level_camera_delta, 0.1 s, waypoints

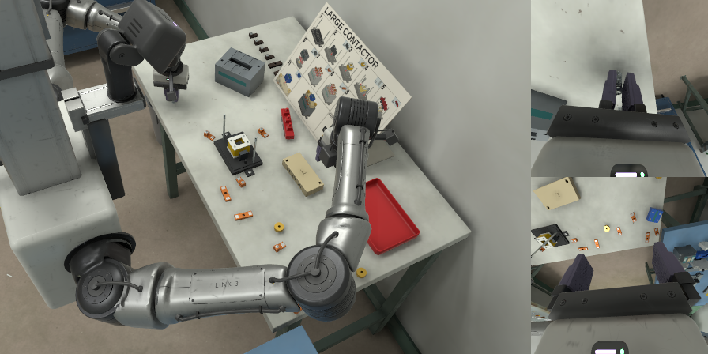R 234 885 667, 0 100 0, 45 0 -89, 94. L -176 1141 1118, 0 100 0, -100 0 6, 13. Base. Camera 1188, 7 81 59, 100 -9 0

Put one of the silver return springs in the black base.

L520460480500512500494 B500500500
